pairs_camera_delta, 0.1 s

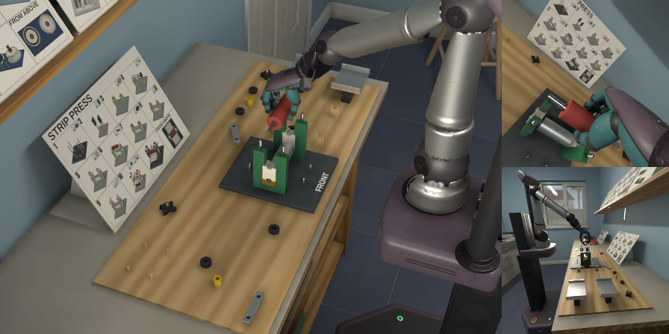R 74 -133 1705, 1 73 68, -93 -24 27, 31, tips 16 23 124, 21 69 125, 4 68 126, -13 70 122, -27 68 109. Base. Camera 1237, 0 -75 -66

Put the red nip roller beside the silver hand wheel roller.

position x=-1 y=+31 z=+15 rotation rx=-0.1 ry=-0.2 rz=-0.2 grip=-15 thumb thumb_x=-1 thumb_y=+20 thumb_z=-5 index index_x=+0 index_y=-11 index_z=-3 middle middle_x=+0 middle_y=-7 middle_z=-2 ring ring_x=+0 ring_y=-2 ring_z=-1 little little_x=+0 little_y=-1 little_z=+0
